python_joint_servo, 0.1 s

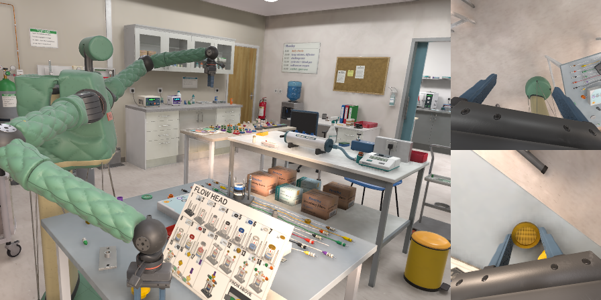R joints 101 107 -122 82 -90 68 -104, 365 -994 13, 0 0 -100, -98 18 0, 51. L joints 135 57 -118 95 114 -98 34, 743 430 548, 0 0 -100, 0 -100 0, 110. Torso joints 755. Base. Camera 377 -1776 642, 21 95 -23, 98 -21 5
right.servo_j([1.763, 1.862, -2.131, 1.428, -1.576, 1.187, -1.808])
right.gripper.move(0.051)
left.servo_j([2.359, 0.999, -2.068, 1.665, 1.986, -1.719, 0.594])
left.gripper.move(0.110)
torso.move(0.755)
base.move(0.000, 0.000, 0.000)

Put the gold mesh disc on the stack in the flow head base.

right.servo_j([1.755, 1.878, -2.085, 1.446, -1.584, 1.217, -1.798])
right.gripper.move(0.045)
left.servo_j([2.360, 1.000, -2.068, 1.665, 1.986, -1.719, 0.594])
